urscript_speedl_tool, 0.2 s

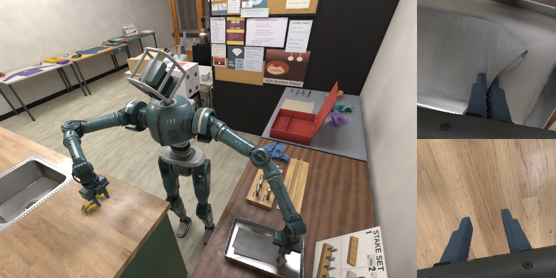R -566 785 588, 0 100 0, 46 0 89, 40. L 262 964 406, -9 100 2, 93 9 -35, 4. Base. Camera 1005, -4 61 79, 100 7 0

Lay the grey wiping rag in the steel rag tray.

speedl(in_tool([0.000, 0.000, 0.000, 0.00, 0.00, 0.00]), a=5) # right
rq_move(162) # right
speedl(in_tool([-0.001, 0.035, 0.026, 0.05, -0.01, -0.04]), a=5) # left
rq_move(254) # left
set_base([0.000, 0.000, 0.00])
